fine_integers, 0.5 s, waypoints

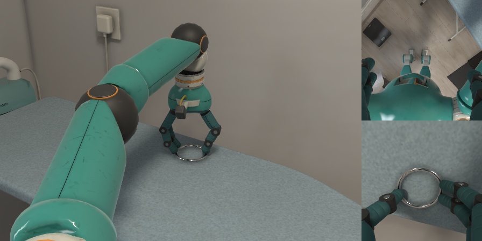R 664 -469 902, 5 -2 -100, 38 93 0, 49, tips 0 -34 145, 12 33 146, -12 31 147. L 370 -39 1230, 0 0 -100, 0 -100 0, 126, tips 0 75 145, 12 -74 147, -12 -74 147. Camera -236 -294 1385, 90 -15 -42, -17 -98 -1
66437,-46852,90172,5916,30311,-114,4913,0,-3430,14509,1151,3272,14616,-1151,3113,14671,37017,-3906,123047,31402,20,6,12610,0,7514,14544,1151,-7405,14655,-1152,-7406,14655

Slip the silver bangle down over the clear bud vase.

70084,-41710,104225,3192,27326,-432,3424,0,-340,13413,1151,1069,14013,-1151,516,13873,37004,-3891,123063,31401,20,10,12610,0,7515,14544,1151,-7405,14655,-1152,-7405,14655
